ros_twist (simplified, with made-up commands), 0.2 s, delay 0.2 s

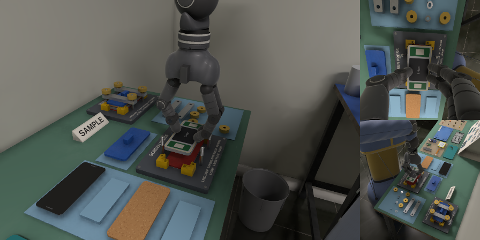R 490 96 882, -1 0 -100, -77 -64 1, 36, tips 0 -30 176, 15 28 178, -15 28 178. Camera 114 341 1157, 75 -44 -50, -49 -87 4

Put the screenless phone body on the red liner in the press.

twist: {linear: {x: 0.000, y: -0.002, z: -0.002}, angular: {x: 0.03, y: -0.01, z: 0.00}}
gripper: {position: 0.021}
thumb: {thumb_x: 0.000, thumb_y: 0.000, thumb_z: 0.000}
index: {index_x: 0.000, index_y: 0.000, index_z: 0.000}
middle: {middle_x: 0.000, middle_y: 0.000, middle_z: 0.000}
